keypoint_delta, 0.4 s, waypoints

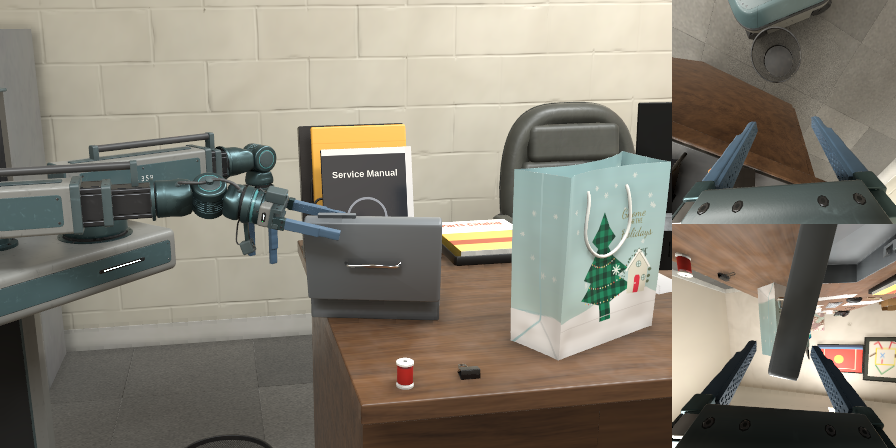R -5 351 1360, 97 22 -8, 11 -13 99, 80. L -187 537 1799, 0 100 0, -65 0 76, 80. Camera 556, 0 25 97, 100 1 0

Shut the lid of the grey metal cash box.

R500499499501497501500499501 L500500500
